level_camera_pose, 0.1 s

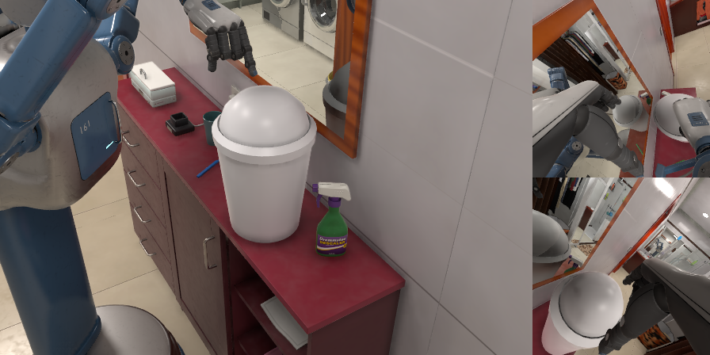R -92 672 1421, 16 97 -20, 70 -25 -66, 97, tips 21 -16 175, 22 143 178, 9 62 106, -14 57 94, -30 55 85. L -49 417 1586, 0 100 0, -94 0 33, 136, tips 21 15 175, 30 -148 177, 6 -149 178, -18 -150 173, -40 -147 146. Camera 1160, 0 59 81, 100 0 0
R477668605516597480570475434097t500500500i500500500m500500500r500500500l500500500 L488604646500600500406500533136t500500500i500500500m500500500r500500500l500500500

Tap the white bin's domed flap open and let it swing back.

R477676606516597479570474434097i500505498l501500500 L488604647500600500406500533136
